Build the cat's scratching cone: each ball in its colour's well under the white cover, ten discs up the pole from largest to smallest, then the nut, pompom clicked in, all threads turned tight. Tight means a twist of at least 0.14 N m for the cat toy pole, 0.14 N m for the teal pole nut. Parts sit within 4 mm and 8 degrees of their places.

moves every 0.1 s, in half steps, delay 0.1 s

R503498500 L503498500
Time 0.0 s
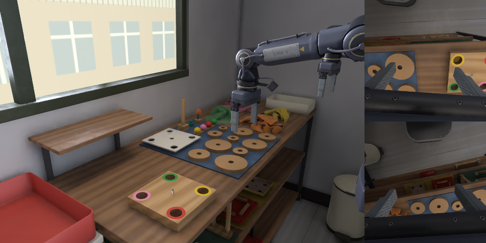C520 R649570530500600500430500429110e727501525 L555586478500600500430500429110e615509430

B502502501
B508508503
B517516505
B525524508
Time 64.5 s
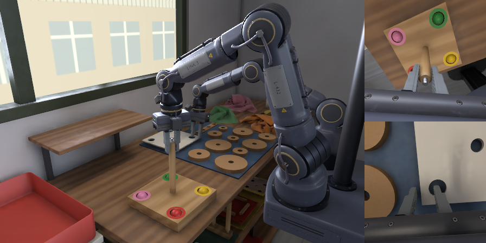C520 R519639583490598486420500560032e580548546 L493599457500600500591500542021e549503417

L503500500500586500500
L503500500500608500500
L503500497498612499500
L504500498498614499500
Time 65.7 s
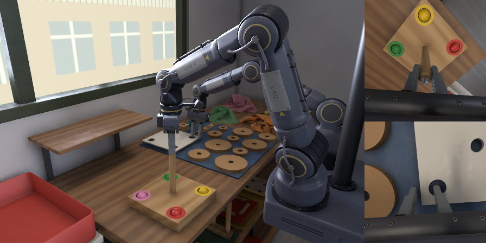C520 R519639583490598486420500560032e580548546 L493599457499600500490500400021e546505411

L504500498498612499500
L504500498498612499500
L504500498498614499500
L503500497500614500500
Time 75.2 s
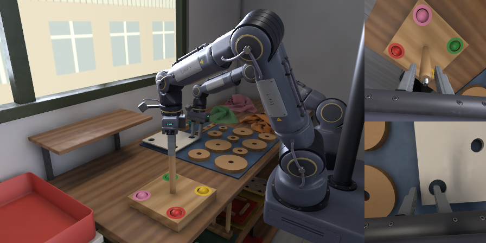C520 R519639583490598486420500560032e580548546 L493600457500600500505500600034e541508405

L503498500500456500500
L503498500500414500500
L503498500499390502500
L503498500499390502500
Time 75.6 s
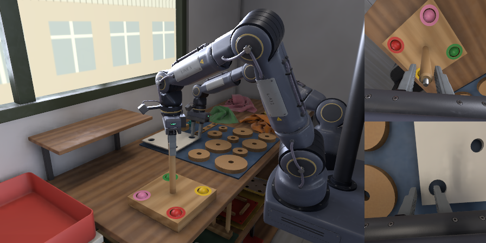C520 R519639583490598486420500560032e580548546 L493600457500600500475500597034e542507406

L503498500500388500500
L501498498500386500500
L501498498500386500500
L502498501500386500500
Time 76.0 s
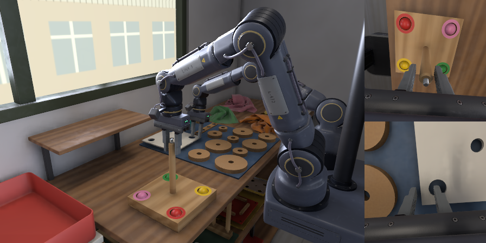C520 R519639583490598486420500560032e580548546 L493600457500600500414500551034e543507407

L503498500500386500500
L503498500500386500500
L501498498500388500500
L501498498499384502500
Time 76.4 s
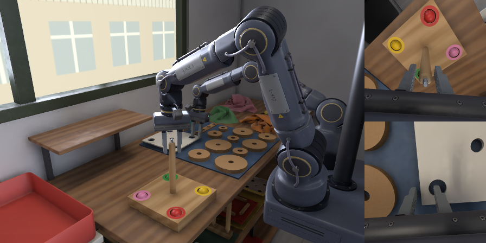C520 R519639583490598486420500560032e580548546 L493600457500600500403500474034e544506409

L503498500499388502500
L503500500500388500500
L503500500500386500500
L501498498500388500500
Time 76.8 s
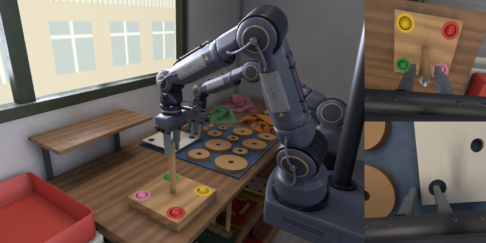C520 R519639583490598486420500560032e580548546 L493600457500600500452500412034e545505411

L503498500500386500500
L503498500500386500500
L503498500500388500500
L501498498499388502500
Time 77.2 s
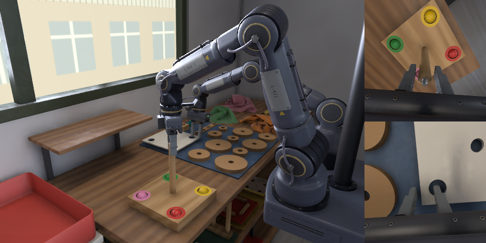C520 R519639583490598486420500560032e580548546 L493600457500600500530500405034e546504413

L501500498500388503500
L500500500502386501500
L503498500500386500500
L503498500500388500500
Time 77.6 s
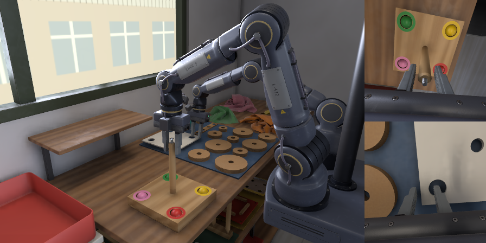C520 R519639583490598486420500560032e580548546 L493600457500600500589500455034e548504415

L503498500500388500500e501500508
L501498498500394500500
L501498498500430500500
hold
